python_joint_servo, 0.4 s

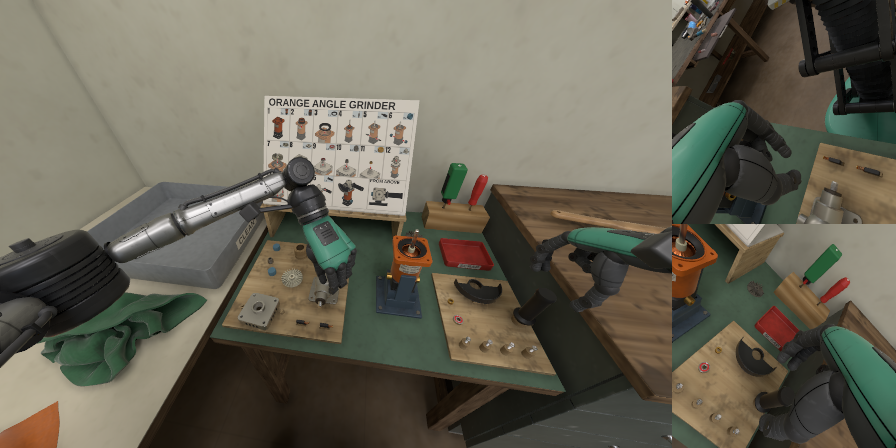R joints 74 115 -64 138 82 -52 30, 377 -365 204, -1 0 -100, 100 4 -1, 60, tips 15 9 125, 24 84 125, 6 84 126, -10 40 66, -22 39 59. L joints 80 26 -74 84 112 -94 -85, 430 17 128, -2 -2 -100, 80 59 -3, 7, tips 15 -31 125, 15 -62 126, 6 -44 74, -10 -41 66, -22 -39 60. Torso joints 226. Base. Head 0 31. Camera 154 0 516, 77 0 -64, 0 -100 0
right.servo_j([1.288, 2.011, -1.117, 2.416, 1.431, -0.899, 0.520])
right.gripper.move(0.060)
right.move_thumb(0.015, 0.009, 0.125)
right.move_index(0.024, 0.084, 0.125)
right.move_middle(0.006, 0.084, 0.126)
right.move_ring(-0.010, 0.040, 0.066)
right.move_little(-0.022, 0.039, 0.059)
left.servo_j([1.401, 0.451, -1.291, 1.465, 1.953, -1.632, -1.492])
left.gripper.move(0.007)
left.move_thumb(0.015, -0.031, 0.125)
left.move_index(0.015, -0.062, 0.126)
left.move_middle(0.006, -0.044, 0.074)
left.move_ring(-0.010, -0.041, 0.066)
left.move_little(-0.022, -0.039, 0.060)
torso.move(0.226)
base.move(0.000, 0.000, 0.000)
head.move(0.000, 0.549)

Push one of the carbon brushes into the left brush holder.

right.servo_j([1.289, 2.011, -1.116, 2.416, 1.434, -0.900, 0.519])
right.move_thumb(0.015, 0.009, 0.124)
right.move_ring(-0.010, 0.040, 0.065)
right.move_little(-0.021, 0.039, 0.059)
left.servo_j([1.413, 0.413, -1.438, 1.392, 1.920, -1.837, -1.970])
